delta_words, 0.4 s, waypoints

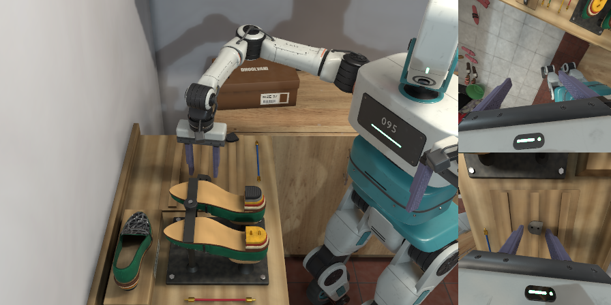R -71 917 964, 0 100 0, -99 0 14, 59. L 379 637 519, 0 100 0, -49 0 87, 128. Camera 1857, 0 66 75, 100 0 0

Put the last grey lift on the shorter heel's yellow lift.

R down 23 tipaway 0 L right 0
